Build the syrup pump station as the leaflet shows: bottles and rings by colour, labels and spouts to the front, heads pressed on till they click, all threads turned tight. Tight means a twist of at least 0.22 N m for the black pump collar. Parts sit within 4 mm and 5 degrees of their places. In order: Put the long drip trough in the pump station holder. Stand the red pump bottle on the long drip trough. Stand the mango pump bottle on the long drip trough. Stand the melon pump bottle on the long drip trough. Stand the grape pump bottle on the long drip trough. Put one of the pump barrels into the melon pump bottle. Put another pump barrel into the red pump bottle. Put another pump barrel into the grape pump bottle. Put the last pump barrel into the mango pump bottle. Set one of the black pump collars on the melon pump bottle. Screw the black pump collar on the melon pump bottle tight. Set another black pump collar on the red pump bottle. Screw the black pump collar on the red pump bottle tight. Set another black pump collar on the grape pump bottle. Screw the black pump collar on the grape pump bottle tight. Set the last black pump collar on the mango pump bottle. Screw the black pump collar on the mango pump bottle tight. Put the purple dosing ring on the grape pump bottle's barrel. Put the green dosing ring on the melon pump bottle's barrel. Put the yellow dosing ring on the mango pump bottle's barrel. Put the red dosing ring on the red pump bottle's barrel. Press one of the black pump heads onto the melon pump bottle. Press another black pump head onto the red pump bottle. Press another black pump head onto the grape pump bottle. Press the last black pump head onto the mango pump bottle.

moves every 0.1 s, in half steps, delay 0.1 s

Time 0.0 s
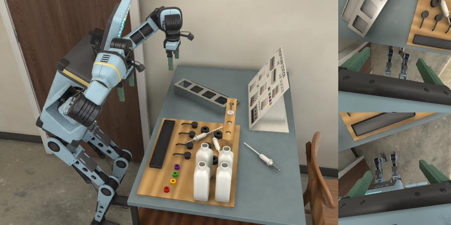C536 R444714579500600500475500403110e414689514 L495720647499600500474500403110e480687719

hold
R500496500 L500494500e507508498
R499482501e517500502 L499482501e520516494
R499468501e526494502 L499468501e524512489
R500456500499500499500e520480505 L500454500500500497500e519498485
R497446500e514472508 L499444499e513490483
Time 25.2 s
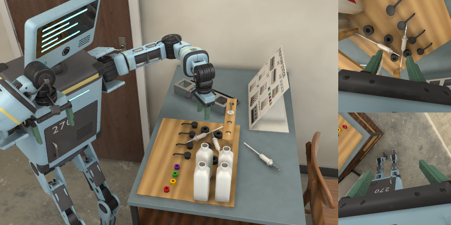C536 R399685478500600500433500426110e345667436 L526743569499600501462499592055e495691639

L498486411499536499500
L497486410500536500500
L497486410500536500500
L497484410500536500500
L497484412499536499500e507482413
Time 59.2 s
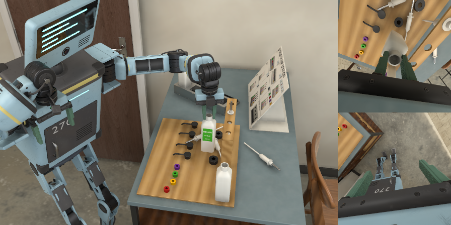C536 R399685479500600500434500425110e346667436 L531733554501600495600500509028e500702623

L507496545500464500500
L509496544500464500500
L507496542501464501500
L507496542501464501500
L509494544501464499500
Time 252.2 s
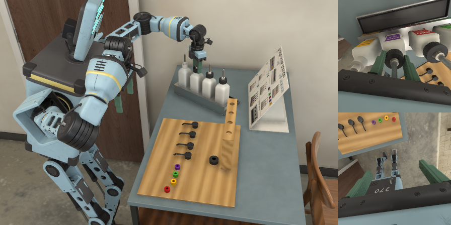C536 R451684520500600500478500402110e425667457 L526747675499600499530500405039e456690707

L501500499500564497509
hold
L500500500500502500500
L500500500500492500500
L500500500500454500500
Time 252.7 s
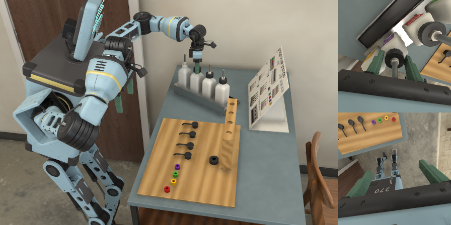C536 R451685520500600500478500402110e425667457 L526747675500600500493500400048e456689707

L500500500500412500500
L500500500500394500500
L500500500500392500500e501494499
L500500500500392500500
L500498500499390499500
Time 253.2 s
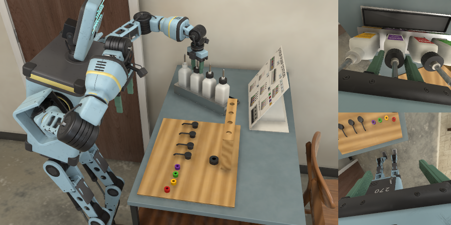C536 R451685520500600500478500402110e425667457 L526747675500600500571500429048e456689707

L500502500499390499500
L500502500500392500500e501496499
L500500500499392501500
L500498500499390499500
L500500500500390500500e501494499
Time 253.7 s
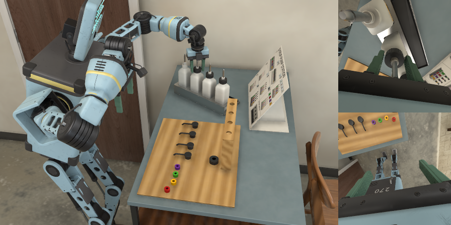C536 R451685520500600500478500402110e425667457 L526747675500600500597500526048e456689707

L500500500500400500500
L500498500500438500500
L499500501500478500500
hold
L500500500500500500483
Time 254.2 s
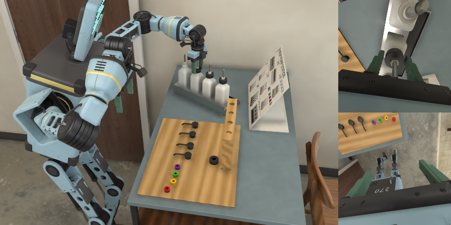C536 R451685520500600500478500402110e425667457 L526747675500600500565500576048e456688707

hold
hold
hold
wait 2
L500500500500538500500
L500500500500576500500
